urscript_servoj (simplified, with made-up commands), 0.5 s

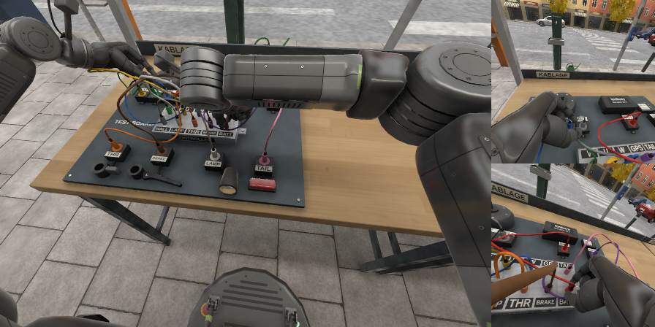R joints 107 -1 -91 90 60 -94 119, 516 118 73, 9 20 -97, 91 -41 0, 3, tips 15 33 124, 16 60 126, 6 43 74, -10 40 66, -21 39 60. L joints 78 65 -51 85 93 -57 39, 615 342 130, 13 -65 -75, -98 -19 0, 2, tips 15 -34 125, 16 -59 125, 6 -44 74, -10 -40 66, -21 -39 59. Torso joints 187. Base. Camera 150 13 418, 56 9 -82, 12 -99 -2
right: servoj([1.8749, -0.0165, -1.5960, 1.5718, 1.0423, -1.6406, 2.0706])
right: rq_move(247)
right: set_thumb([0.015, 0.033, 0.124])
right: set_index([0.016, 0.060, 0.126])
right: set_middle([0.006, 0.043, 0.074])
right: set_ring([-0.010, 0.040, 0.066])
right: set_little([-0.021, 0.039, 0.060])
left: servoj([1.3552, 1.1414, -0.8909, 1.4917, 1.6316, -0.9876, 0.6791])
left: rq_move(249)
left: set_thumb([0.015, -0.034, 0.125])
left: set_index([0.016, -0.059, 0.125])
left: set_middle([0.006, -0.044, 0.074])
left: set_ring([-0.010, -0.040, 0.066])
left: set_little([-0.021, -0.039, 0.059])
set_torso([0.187])
set_base([0.000, 0.000, 0.0000])

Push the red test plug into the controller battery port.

right: servoj([1.8505, 0.0039, -1.5770, 1.5490, 1.0723, -1.6106, 2.0248])
right: rq_move(255)
right: set_thumb([0.020, 0.070, 0.105])
right: set_index([0.024, 0.022, 0.104])
right: set_middle([0.006, 0.044, 0.069])
right: set_ring([-0.010, 0.040, 0.061])
right: set_little([-0.020, 0.040, 0.054])
left: servoj([1.3551, 1.1406, -0.8908, 1.4897, 1.6323, -0.9878, 0.6777])
left: set_index([0.015, -0.060, 0.125])
set_base([0.000, 0.000, 0.0002])
